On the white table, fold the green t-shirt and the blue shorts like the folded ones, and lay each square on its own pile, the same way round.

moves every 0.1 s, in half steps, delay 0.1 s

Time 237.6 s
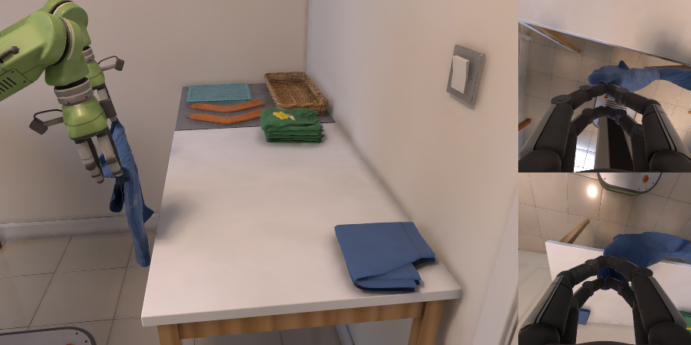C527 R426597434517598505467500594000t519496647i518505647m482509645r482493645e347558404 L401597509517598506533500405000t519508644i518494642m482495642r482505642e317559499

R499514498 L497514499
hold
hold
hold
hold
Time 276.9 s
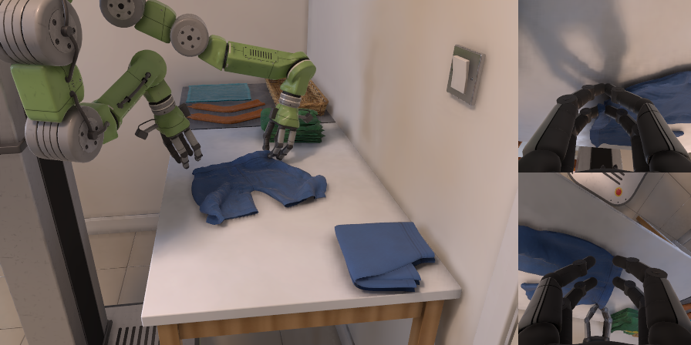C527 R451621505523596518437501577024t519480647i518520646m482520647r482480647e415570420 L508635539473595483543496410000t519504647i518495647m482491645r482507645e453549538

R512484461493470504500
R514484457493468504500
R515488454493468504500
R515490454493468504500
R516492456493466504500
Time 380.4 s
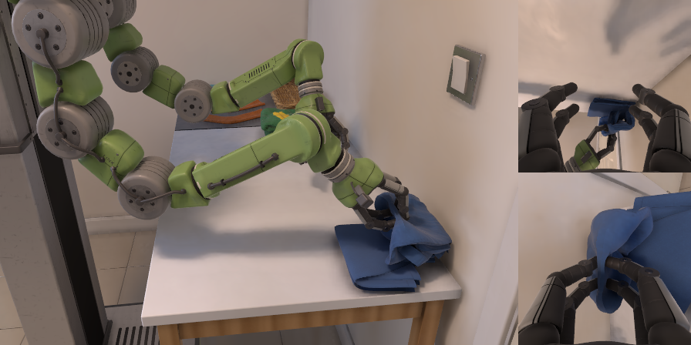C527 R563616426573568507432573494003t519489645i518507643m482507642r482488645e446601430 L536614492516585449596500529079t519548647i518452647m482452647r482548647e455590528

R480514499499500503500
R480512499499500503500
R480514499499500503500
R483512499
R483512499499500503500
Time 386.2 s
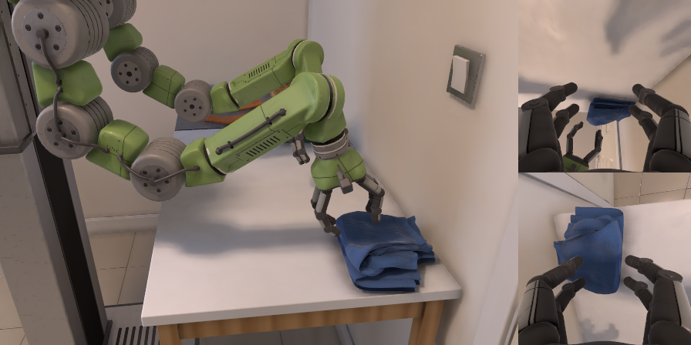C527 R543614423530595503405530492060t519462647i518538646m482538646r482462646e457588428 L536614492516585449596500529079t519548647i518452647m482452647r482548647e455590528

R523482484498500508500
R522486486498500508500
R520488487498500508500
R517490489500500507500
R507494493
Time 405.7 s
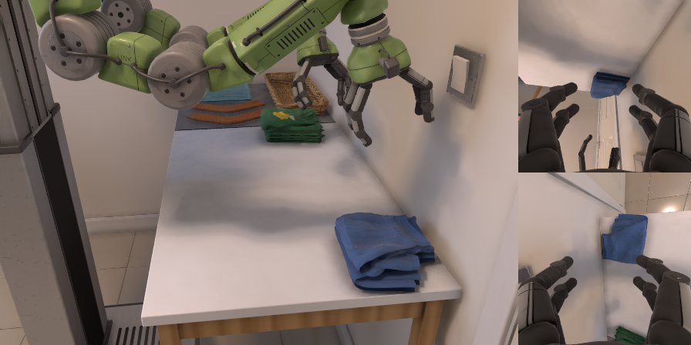C527 R556568425535594503407535492091t519447647i518553647m482553647r482447647e466547428 L536579492516585449596500529079t519548647i518452647m482452647r482548647e455555528

R469498497t500490500i500510500m500510500r500490500 L473498503t500511500i500489500m500489500r500511500
R460498493499502498500 L465498504500504500500t500514500i500486500m500486500r500514500
R454498492 L460498505t500510500
R450500493 L458500506501504502500
R447500492502502499500 L457500507503506501500
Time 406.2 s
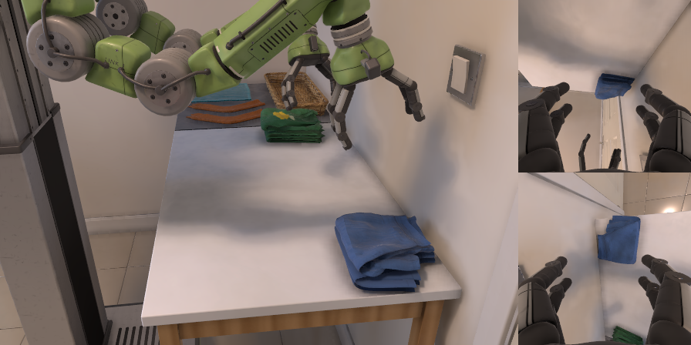C527 R548568423536593503407536492109t519437647i518562647m482562647r482438647e460550428 L529579493515585449596500527106t519561647i518439647m482439647r482561647e450558528

R446502491501502497500 L455500508503506501500
R443504490 L453500509501506502500
R441502491500502500500 L452502511501508502500
R441502491 L452502511501508502500
R444504492499502503500 L455502511501508502500
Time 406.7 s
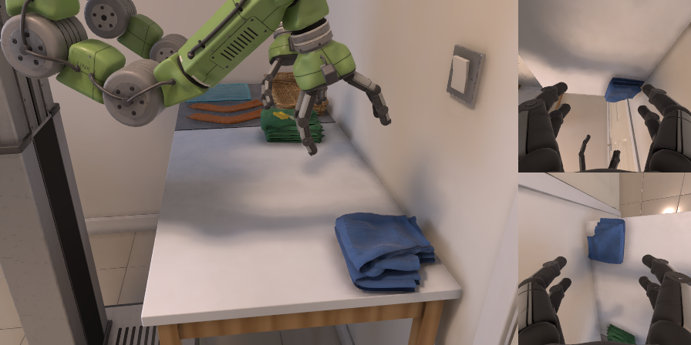C527 R533569420538593503408538494110t519437647i518563647m482563647r482437647e447555428 L517580495511586450598500522109t519563647i518438647m482437647r482562647e441561529

R448504491498504501500 L457502512500508500500
R451504492 L461504509502508499500
R455504494 L463504510503508501500
R461504495501502502500 L468502509501506502500
R468502495 L474502508501504502500
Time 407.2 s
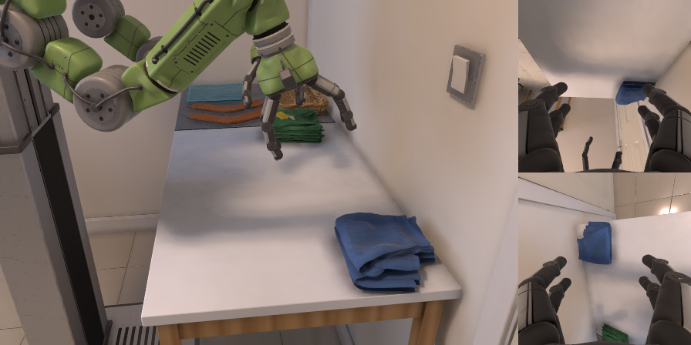C527 R519570418538593501408538496110t519437647i518563647m482563647r482437647e434558430 L506581498508587450599499514109t519563647i518438647m482437647r482562647e433562530

R481502496 L483500504
L494500502500502500500
hold
hold
R498498501
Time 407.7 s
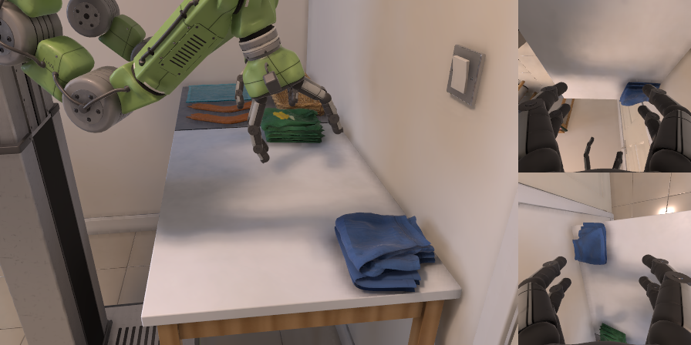C527 R515571417537593501407537497110t519437647i518563647m482563647r482437647e431558430 L503581499506587451599500512109t519563647i518438647m482437647r482562647e430562530

hold
hold
hold
hold
hold
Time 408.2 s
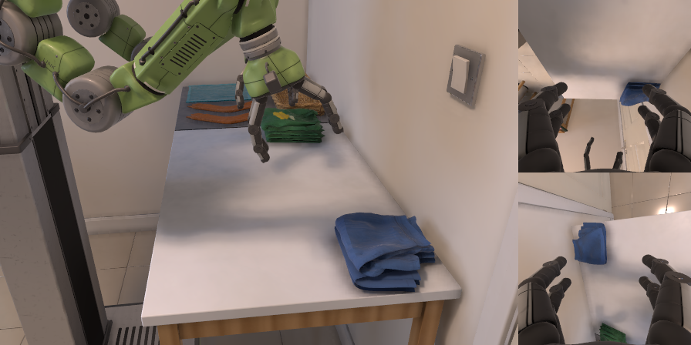C527 R515571417537593501407537497110t519437647i518563647m482563647r482437647e431558430 L502581499506587451599500512109t519563647i518438647m482437647r482562647e430562530

hold
hold
L497498499
hold
hold
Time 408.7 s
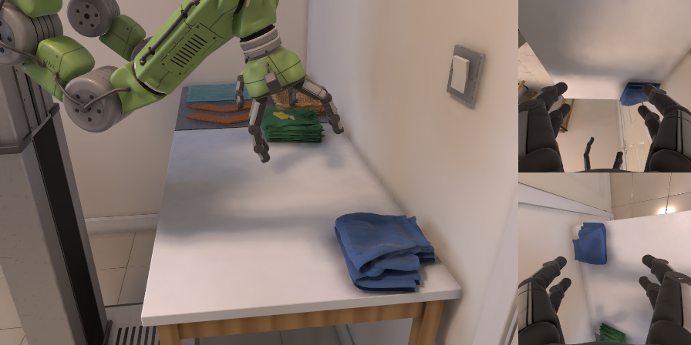C527 R515571417537593501407537497110t519437647i518563647m482563647r482437647e431558430 L503581499506587451599500512109t519563647i518438647m482437647r482562647e430562530

done
